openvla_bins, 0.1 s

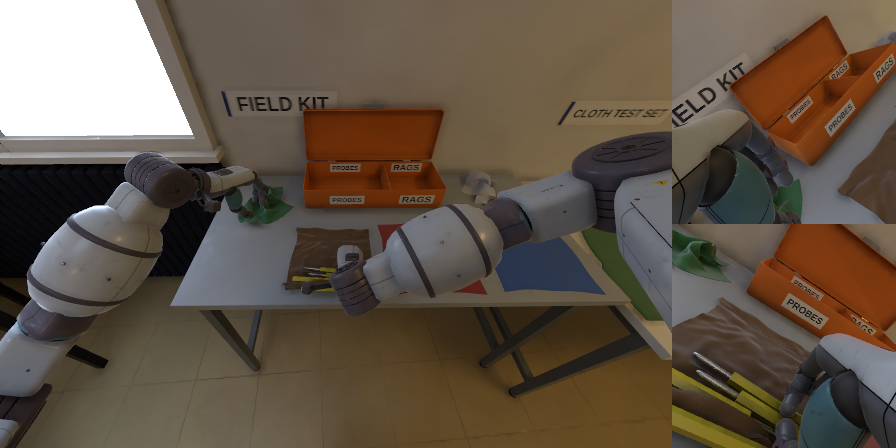R 31 154 712, 1 58 81, 10 -81 58, 0, tips 24 44 133, 28 68 135, 8 54 85. L -229 -50 675, 11 52 84, -41 80 -44, 29, tips 21 -33 153, 30 -83 155, 6 -83 155. Base. Head 0 45. Camera 1446, 0 -71 -71

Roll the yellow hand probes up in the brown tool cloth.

128 127 127 128 128 128 0 128 128 128 128 128 128 128 128 128 128 128 128 128 128 128 63 128 128 128 128 128 128 128 128 128 128 128 128 128 128
